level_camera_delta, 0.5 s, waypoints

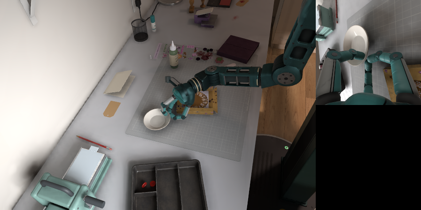R -47 823 648, -63 71 -32, 64 71 32, 5, tips 0 -18 138, 6 3 134, -7 4 134. Camera 1596, -8 75 65, 99 11 0

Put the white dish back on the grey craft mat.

R502513500509500483495t500517488i483490484m512493487
